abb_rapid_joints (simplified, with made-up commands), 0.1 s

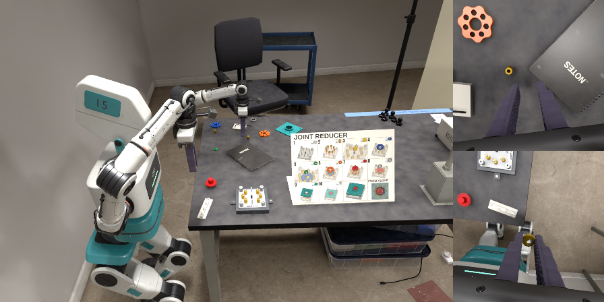R joints 157 22 -111 76 148 -113 54, 340 -130 317, 0 1 -100, 0 -100 -1, 20. L joints 115 56 -103 62 99 -105 6, 511 475 66, -2 -1 -100, -1 -100 1, 30. Torso joints 210. Base. Camera 522 -1004 990, -6 82 -57, 100 3 -6
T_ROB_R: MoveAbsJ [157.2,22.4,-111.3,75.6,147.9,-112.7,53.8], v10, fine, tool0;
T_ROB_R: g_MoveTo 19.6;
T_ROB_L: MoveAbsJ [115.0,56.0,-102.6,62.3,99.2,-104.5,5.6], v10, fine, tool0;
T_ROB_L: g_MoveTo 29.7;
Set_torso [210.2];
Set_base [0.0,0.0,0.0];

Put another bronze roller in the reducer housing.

T_ROB_R: MoveAbsJ [157.2,22.4,-111.3,75.6,148.0,-112.8,53.8], v10, fine, tool0;
T_ROB_R: g_MoveTo 0.0;
T_ROB_L: MoveAbsJ [112.2,52.0,-102.5,51.5,97.6,-102.3,-0.9], v500, fine, tool0;
Set_base [-0.2,0.0,0.0];
